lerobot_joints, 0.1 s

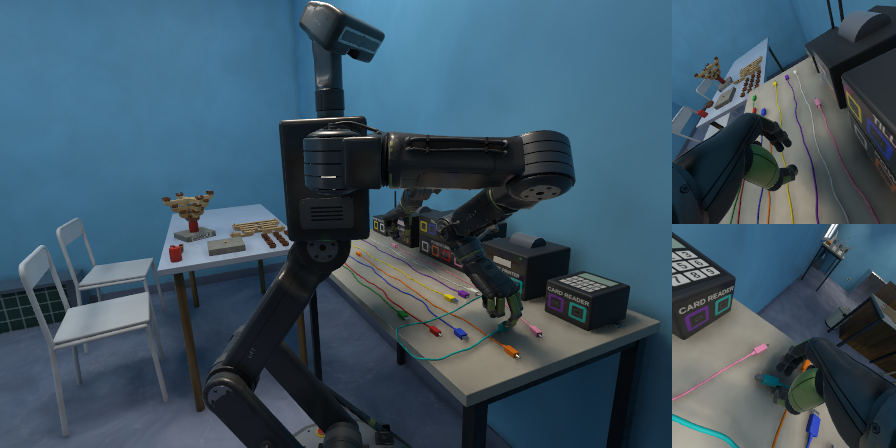R joints 88 7 -124 111 -119 94 -6, 386 -69 37, 12 7 -99, 51 -86 0, 25, tips 15 27 124, 24 67 125, 6 67 125, -10 40 66, -21 39 59. L joints 99 72 -133 138 -108 107 21, 211 391 95, 3 13 -99, 61 -78 -8, 27, tips 15 -26 124, 23 -68 125, 6 -68 125, -10 -40 66, -22 -39 59. Torso joints 427. Base. Camera 91 -815 444, -8 97 -24, 100 7 -5
{"right_j1.pos": 88.4, "right_j2.pos": 7.4, "right_j3.pos": -124.3, "right_j4.pos": 111.2, "right_j5.pos": -119.3, "right_j6.pos": 94.2, "right_j7.pos": -6.1, "right_grip.pos": 26, "right_thumb_x.pos": 15.4, "right_thumb_y.pos": 27.0, "right_thumb_z.pos": 124.1, "right_index_x.pos": 23.7, "right_index_y.pos": 66.9, "right_index_z.pos": 125.2, "right_middle_x.pos": 6.2, "right_middle_y.pos": 67.2, "right_middle_z.pos": 124.9, "right_ring_x.pos": -9.7, "right_ring_y.pos": 40.5, "right_ring_z.pos": 65.7, "right_little_x.pos": -21.0, "right_little_y.pos": 38.7, "right_little_z.pos": 59.2, "left_j1.pos": 98.9, "left_j2.pos": 71.9, "left_j3.pos": -133.4, "left_j4.pos": 138.5, "left_j5.pos": -107.6, "left_j6.pos": 106.8, "left_j7.pos": 20.6, "left_grip.pos": 29, "left_thumb_x.pos": 15.2, "left_thumb_y.pos": -25.5, "left_thumb_z.pos": 124.3, "left_index_x.pos": 23.3, "left_index_y.pos": -67.6, "left_index_z.pos": 125.3, "left_middle_x.pos": 6.0, "left_middle_y.pos": -68.2, "left_middle_z.pos": 125.3, "left_ring_x.pos": -9.9, "left_ring_y.pos": -39.9, "left_ring_z.pos": 66.0, "left_little_x.pos": -21.8, "left_little_y.pos": -39.5, "left_little_z.pos": 59.3, "t1.pos": 427.1, "forward.pos": 0.0, "left.pos": 0.0, "turn_left.pos": 0.0}

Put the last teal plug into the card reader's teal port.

{"right_j1.pos": 84.5, "right_j2.pos": 8.7, "right_j3.pos": -123.0, "right_j4.pos": 110.0, "right_j5.pos": -123.6, "right_j6.pos": 95.6, "right_j7.pos": -8.3, "right_grip.pos": 26, "right_thumb_x.pos": 15.7, "right_thumb_y.pos": 26.7, "right_thumb_z.pos": 123.9, "right_index_x.pos": 23.6, "right_index_y.pos": 67.0, "right_index_z.pos": 125.2, "right_middle_x.pos": 6.1, "right_middle_y.pos": 67.3, "right_middle_z.pos": 124.9, "right_ring_x.pos": -9.7, "right_ring_y.pos": 40.5, "right_ring_z.pos": 65.9, "right_little_x.pos": -20.7, "right_little_y.pos": 38.7, "right_little_z.pos": 59.2, "left_j1.pos": 98.8, "left_j2.pos": 71.9, "left_j3.pos": -133.4, "left_j4.pos": 138.5, "left_j5.pos": -107.6, "left_j6.pos": 106.7, "left_j7.pos": 20.5, "left_grip.pos": 28, "left_thumb_x.pos": 15.3, "left_thumb_y.pos": -25.7, "left_thumb_z.pos": 124.4, "left_index_x.pos": 24.0, "left_index_y.pos": -68.3, "left_index_z.pos": 125.2, "left_middle_x.pos": 6.4, "left_middle_y.pos": -68.6, "left_middle_z.pos": 125.2, "left_ring_x.pos": -9.9, "left_ring_y.pos": -39.8, "left_ring_z.pos": 66.0, "left_little_x.pos": -21.6, "left_little_y.pos": -39.5, "left_little_z.pos": 59.4, "t1.pos": 427.5, "forward.pos": 0.1, "left.pos": 0.2, "turn_left.pos": 0.0}
